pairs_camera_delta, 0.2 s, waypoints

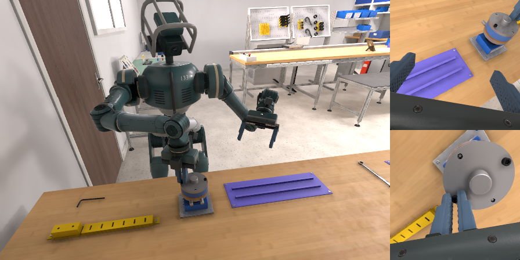R -44 169 674, 4 87 48, 95 11 -29, 9. L 230 41 754, -39 86 -33, -86 -21 47, 110. Base. Camera 604, -4 -87 -48

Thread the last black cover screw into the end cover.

R: position x=-1 y=+1 z=+0 rotation rx=+1.1 ry=+24.0 rz=+13.3 grip=-8 | L: position x=+0 y=+0 z=+0 | base forward=+0 left=+0 turn_left=+0.0
